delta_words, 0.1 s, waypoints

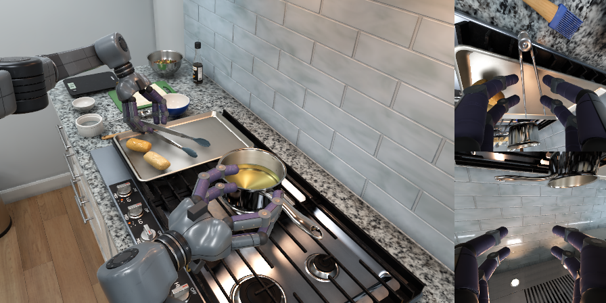R 63 461 521, 67 2 74, -74 0 67, 83, tips 22 -51 176, 22 51 176, -22 51 176, -22 -51 176. L -221 653 1061, 41 90 -17, 61 -13 79, 44, tips 22 32 176, 22 -32 176, -22 -30 175, -22 30 176. Camera 744, 2 58 82, 100 -4 0

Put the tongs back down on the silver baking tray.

R right 0 tipaway 0 close 1t500499500i500500500m500500500r500500500 L left 2 up 24 near 2 open 20t500511500i500490500m500488501r500512500
